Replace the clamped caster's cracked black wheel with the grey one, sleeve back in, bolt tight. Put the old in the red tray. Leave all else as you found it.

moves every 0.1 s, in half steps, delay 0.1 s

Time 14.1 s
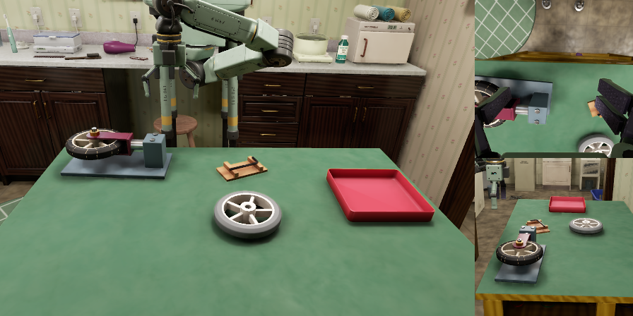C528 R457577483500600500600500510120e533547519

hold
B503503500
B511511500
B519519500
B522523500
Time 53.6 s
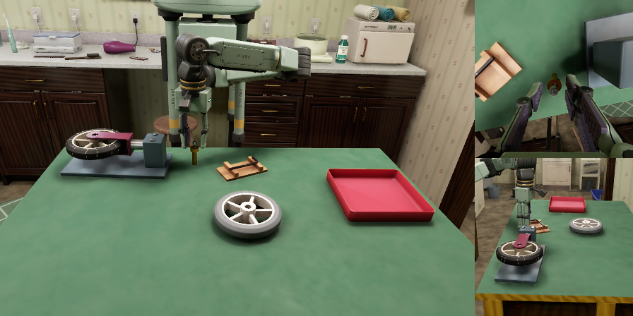C528 R474598460500600500402500518036e546556512

R427436502500512500503
R403464503500518500500
R386486504500520500500
R385496503500518500500
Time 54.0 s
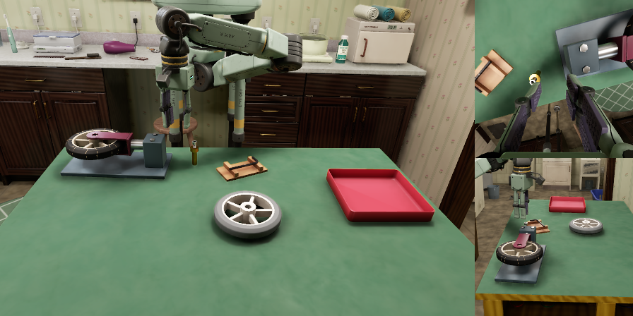C528 R461585461500600500404500526039e536547504

R382500504500518500500
R385502503500520500500e413494444
R385500503499520502500
R385500503499520502500
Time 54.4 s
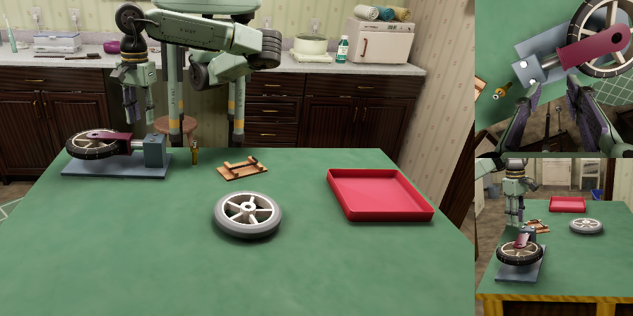C528 R436585462501600500408501539039e518544492

R385500503499518502500
R385502503499518502500
R386504504499520502500
R395510504499518502500
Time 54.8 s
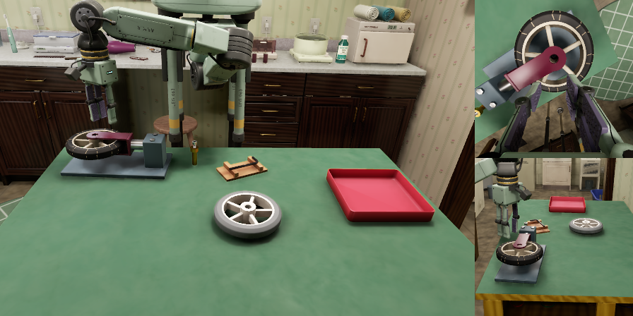C528 R412585463501600501414500552039e497543484

R431530502499512502500
R474544499
R499532497
R503512499
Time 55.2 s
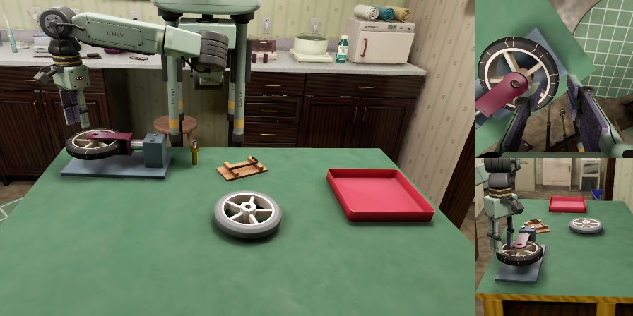C528 R397590464501600500420500559039e484545480

hold
hold
hold
R500510500
R500522500
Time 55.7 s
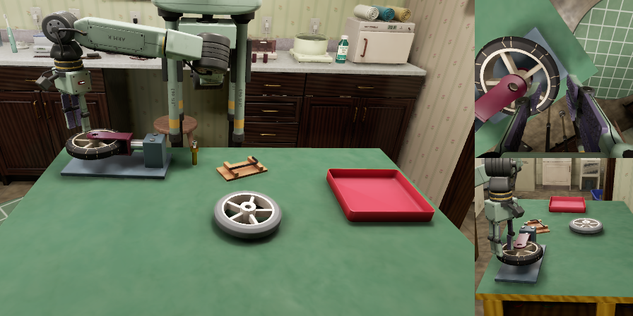C528 R397592464500600500419500559039e485546480

R501530498
R501532498
R500530500
R500526500
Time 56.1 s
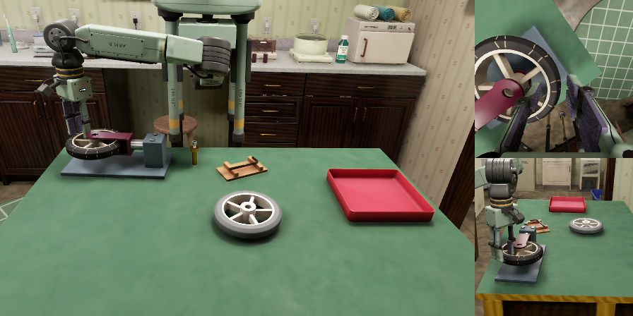C528 R397598463500600500419500559039e485549479

R500516500
hold
hold
R500500500500500500461
hold
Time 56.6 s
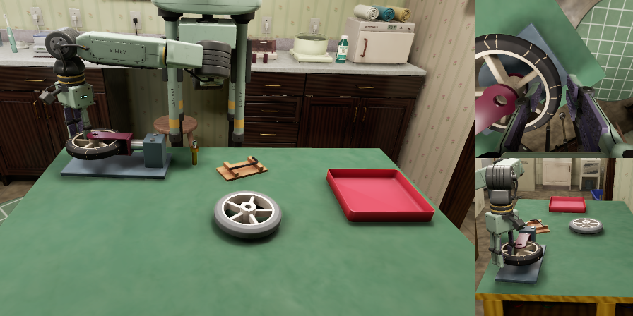C528 R397601463500600500419500559039e486549479

hold
hold
hold
hold
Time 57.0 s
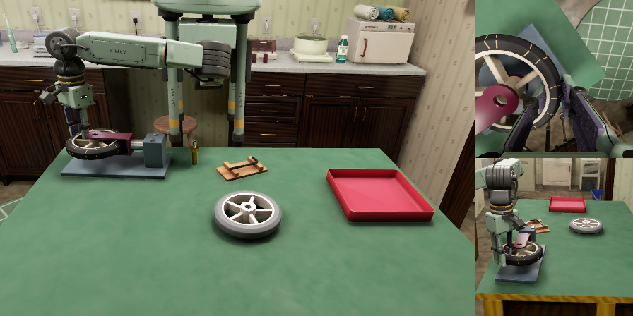C528 R397601463500600500419500559021e486549479

hold
hold
hold
hold
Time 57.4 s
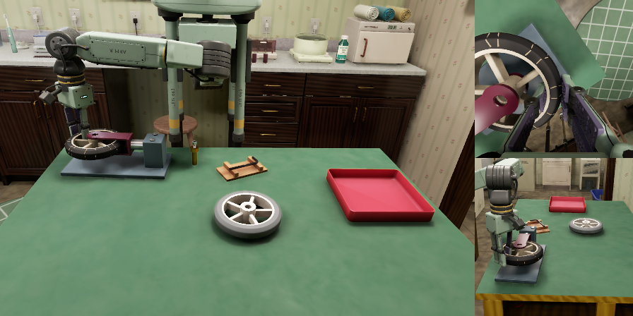C528 R397601463500600500419500559020e486549479

R492498488
R485498476
R479498464
R475498458
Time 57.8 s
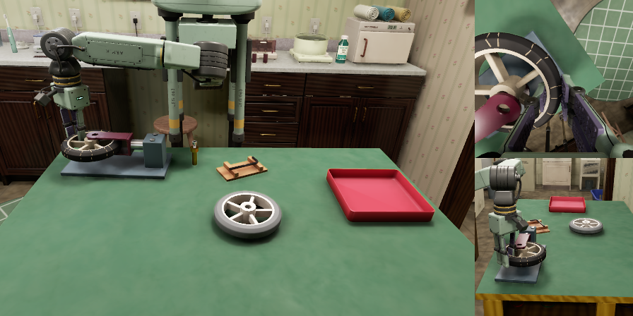C528 R395601460500600501419500559020e484550478

R468498449
R464498438
R458498422
R463498411
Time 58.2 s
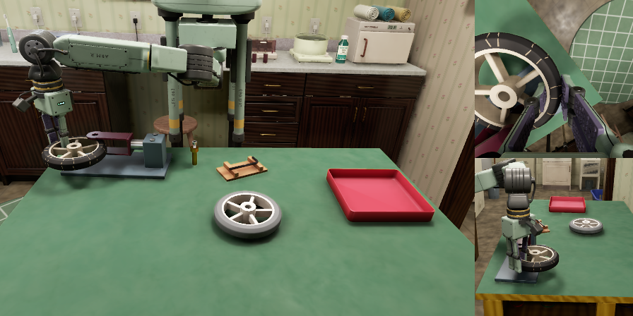C528 R387601446500600501419499559020e470553477

R514498434
R573496460
R609494485
R618494496500502500500
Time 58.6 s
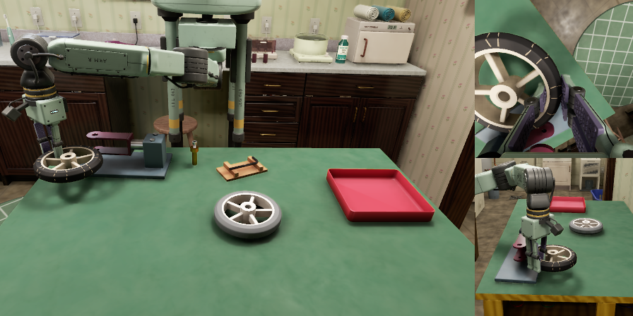C528 R394601436499600500419500559020e471554477

R614496500501502498500
R614496500e598500515
R617494502
R616496501501502498500
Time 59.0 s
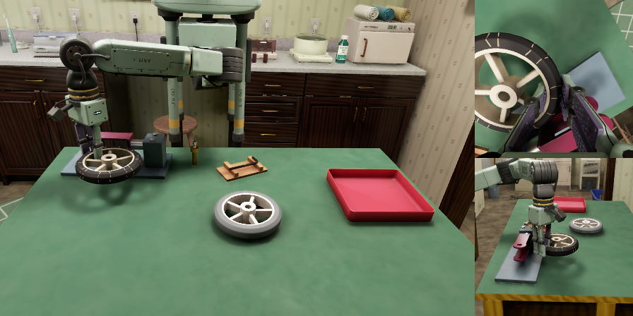C528 R418600436499600500420499560020e494553479

R616496501
R614496500
R614496500
R616496499
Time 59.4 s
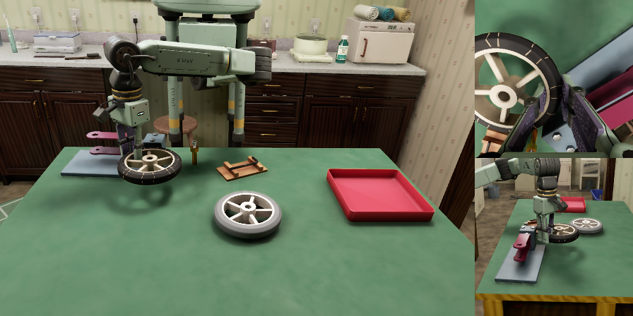C528 R443600436499600500421499561020e514553486

R614496500
R614496500
R612498499501502498500
R616496499
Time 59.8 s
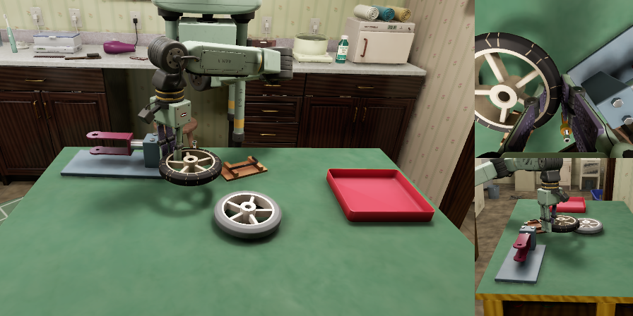C528 R467599436499600500421499561020e530554495

R616496499
R616496501
R616496501
R612496499499502497500
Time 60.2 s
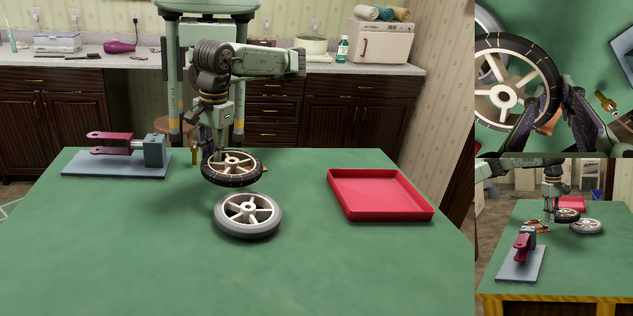C528 R491599436499600501421499561020e542556506

R615496498
R614496500e530514540
R616498501e525498542
R616498501e518484539
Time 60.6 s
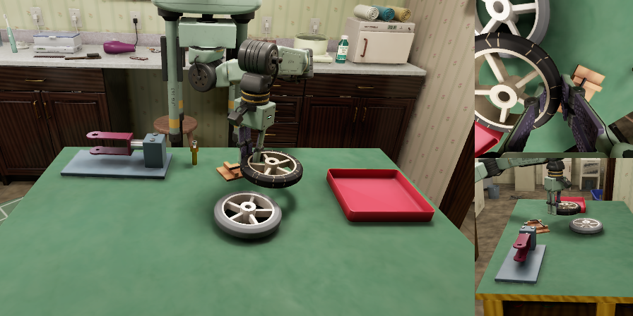C528 R515598435499600500422499562020e549558515

R616494499e513482534
R616494499
R612496499499502497500
R614496500
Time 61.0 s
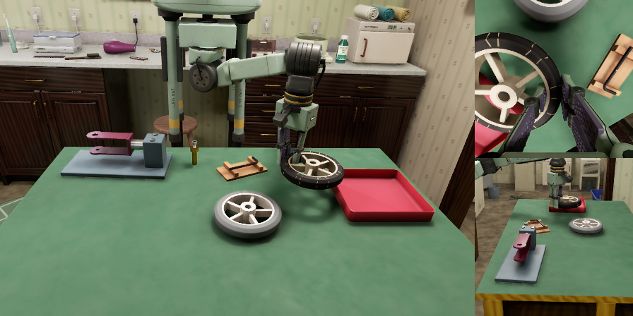C528 R540598435499600501422499562020e553556522

R616496499
R614498500
R612498499
R606498499
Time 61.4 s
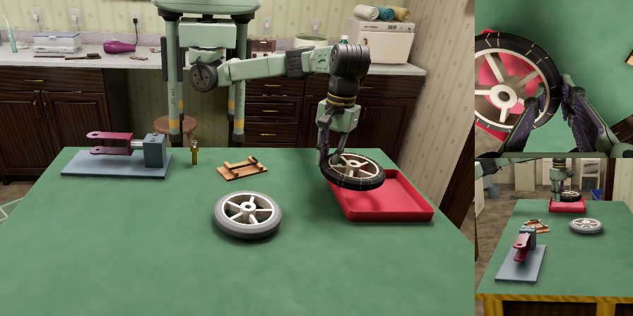C528 R564598435499600501422499563020e553557522

R581510499499502497500
R551522499
R523518497
hold
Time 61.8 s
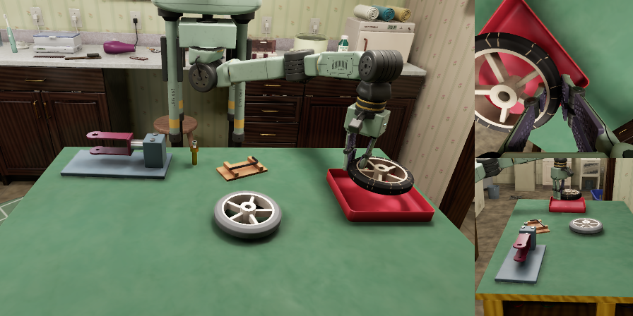C528 R580601435500600501423499564020e552560518

hold
hold
hold
R501516498
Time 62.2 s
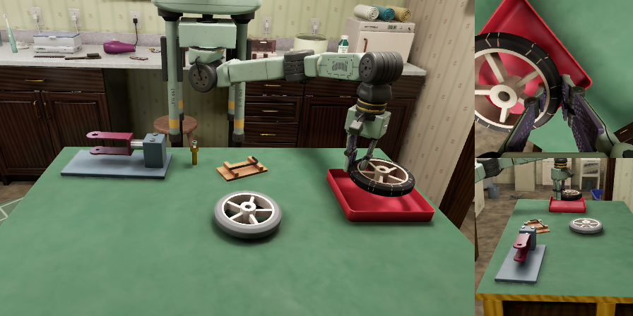C528 R579601435500600501423500564020e552560518

R501534498498500499500
R501544498
R501538498
R500528500
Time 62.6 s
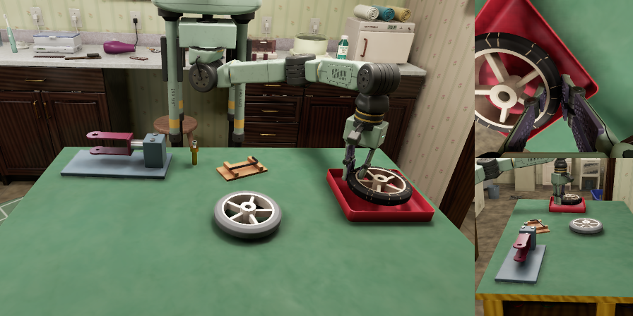C528 R579608435500600500423500564020e553562519

R500520500500498500518
R502512501
hold
R500500500
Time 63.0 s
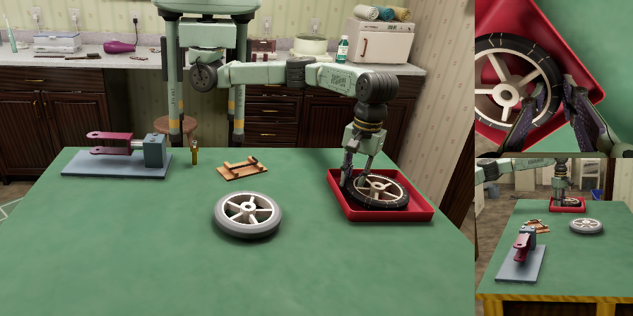C528 R580612434500600500422500563029e554565520

hold
hold
hold
hold
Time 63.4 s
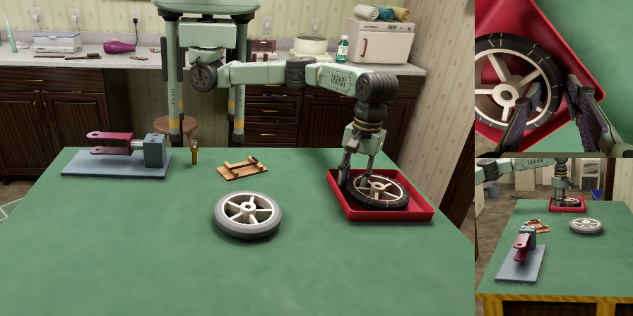C528 R580612434500600500422500563038e554565520

R500478500
R496454500500502500500
R478438495498506499500
R453436488500508500500
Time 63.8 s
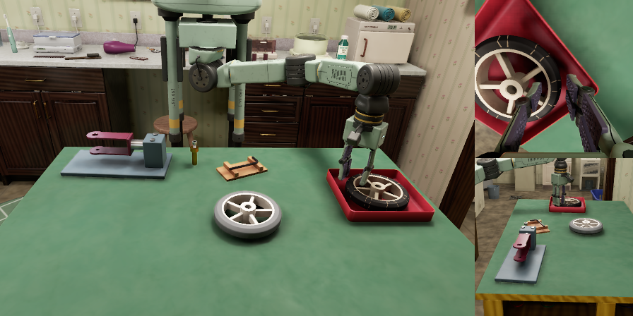C528 R578604434500600500424500564038e553561519

R424460479500514500500
R403484472500518500500
R395502471500520500500
R394502473500520500500
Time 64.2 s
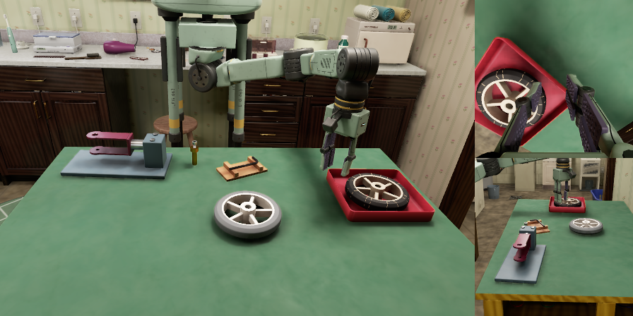C528 R562599430500600500430501572038e551558518

R394502473502520501500
R393502470501520503500
R395502471499520502500
R394502473500520500500
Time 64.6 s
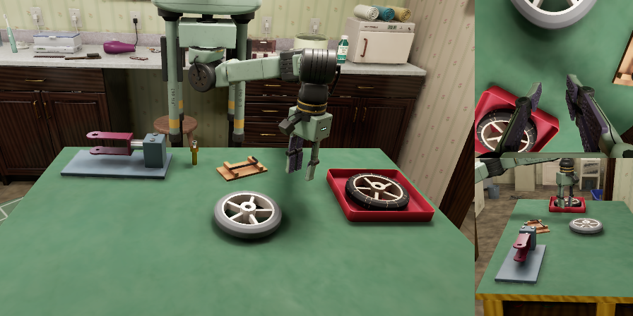C528 R540599424500600500441500581038e548558513

R396500473500520500500
R393502470499520502500
R395502471499518502500
R404506475500518500500
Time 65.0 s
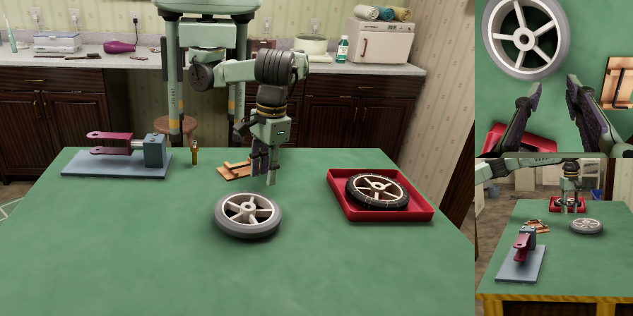C528 R518600418500600500454500589038e541557505

R429518482500514500500
R461530489500508500500
R485524495
hold
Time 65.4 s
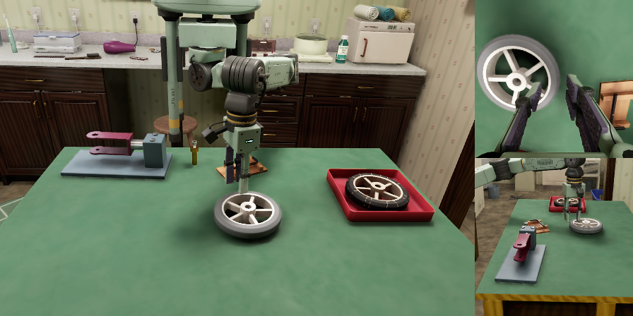C528 R504604415501600500462500592038e535559498

hold
hold
hold
R502512501499502502500
R502524501500504500500
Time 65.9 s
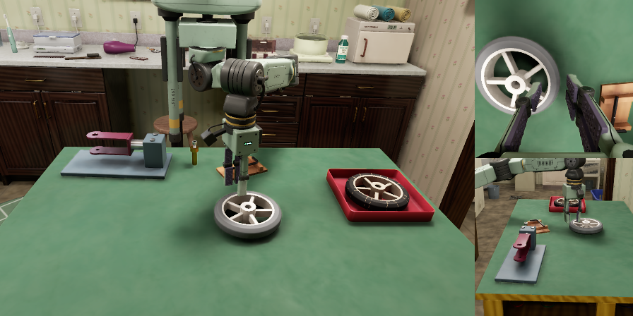C528 R504604415500600500462500592038e536559498

R503532499
R500532500
R500530500
R500526500
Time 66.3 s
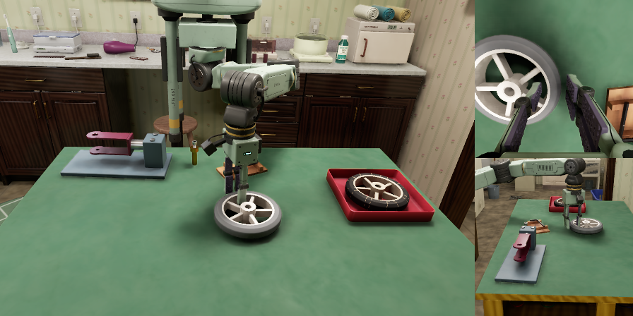C528 R505611415501600500463500593038e537562498

R500516500
hold
hold
R500500500499500502462
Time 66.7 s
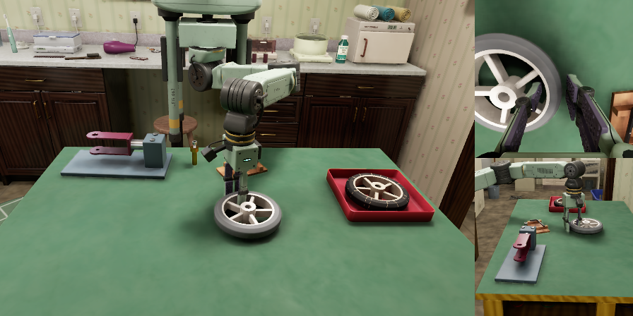C528 R505614415501600500463500593038e537564498

hold
hold
hold
hold
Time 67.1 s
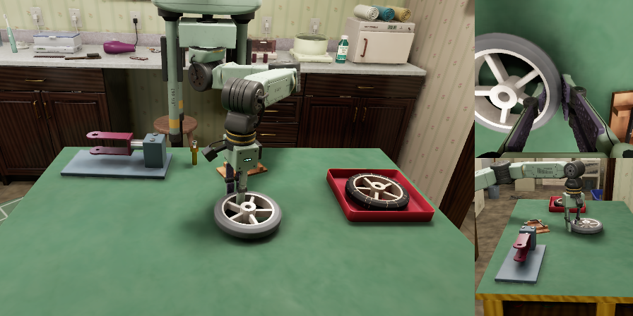C528 R505614415500600500463500593021e538564499

hold
hold
hold
hold
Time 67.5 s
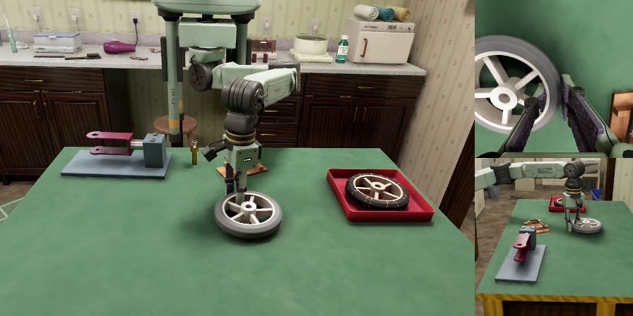C528 R505614415500600500463500593020e538564499

hold
R496478500
R484460502500496500500
R452454505500488500500
R420468508501482498500
R400482508499478497500
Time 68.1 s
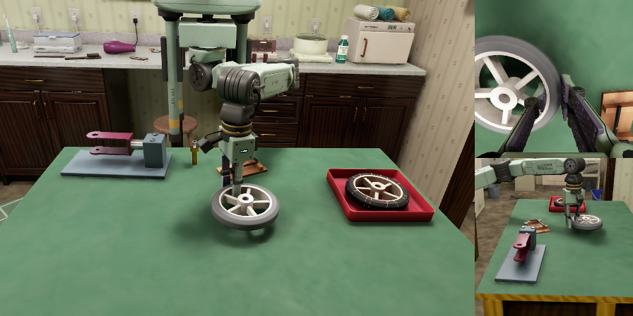C528 R500608416499600500459500591020e535561498

R393488509498478499500
R392492511499476502500
R390492512499476502500
R392494511498476499500
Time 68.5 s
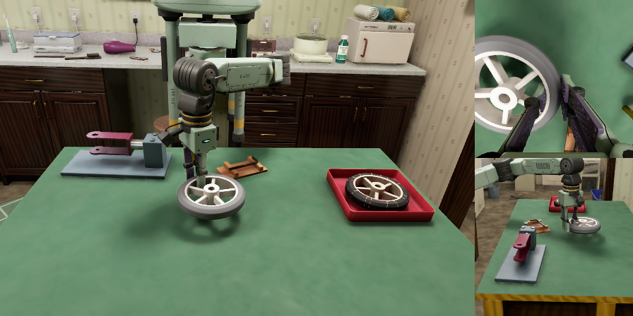C528 R478605418500600501445500583020e527558492

R390492510498476499500
R390492510500476500500
R392492511499476502500
R390494512497476501500
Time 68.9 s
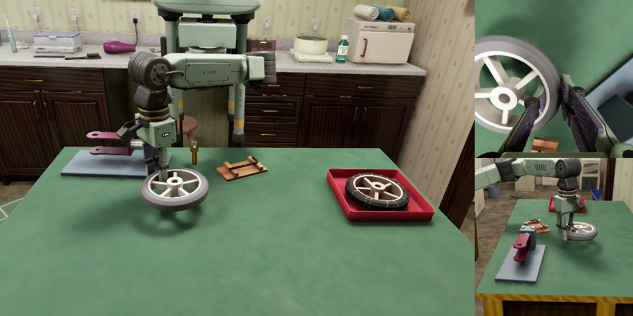C528 R453604420500600501429499571020e513555484

R390492510498476499500e429498473
R393492509498476499500
R393494509498476499500
R392492511498476499500
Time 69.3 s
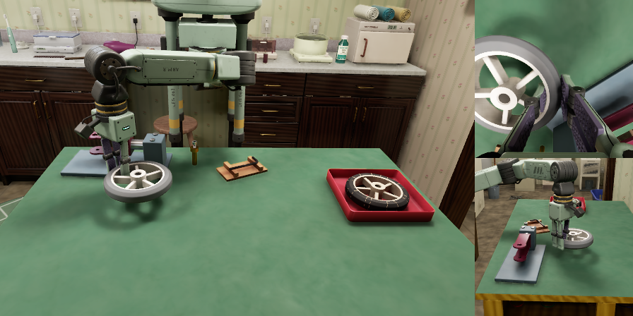C528 R433603422500600501419500559020e501555480

R392492511500476500500
R390492510499476502500
R392494511497478501500
R395494515498478499500
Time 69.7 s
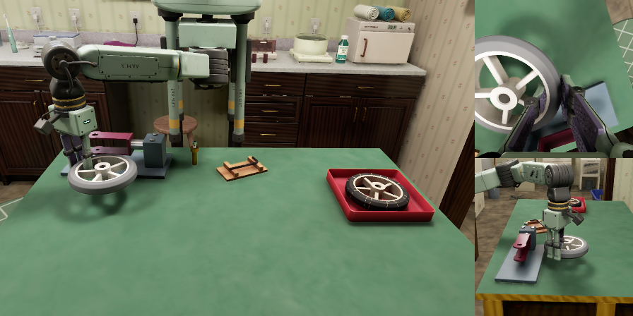C528 R407601425500600501409499541020e477554477

R403492520498478499500
R436494531498484499500
R469496541498492499500
R493498530
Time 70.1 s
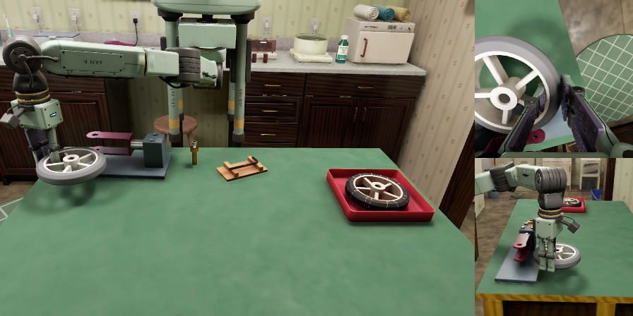C528 R390601429500600500404500529020e466554477

hold
hold
hold
hold
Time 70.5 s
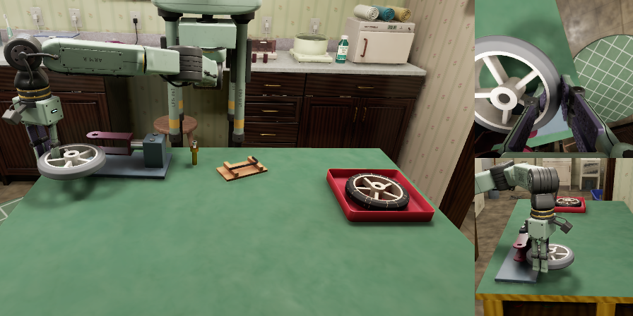C528 R389601433500600500404500528020e467553477

R503498517
R507498534
R511498549
R511498555
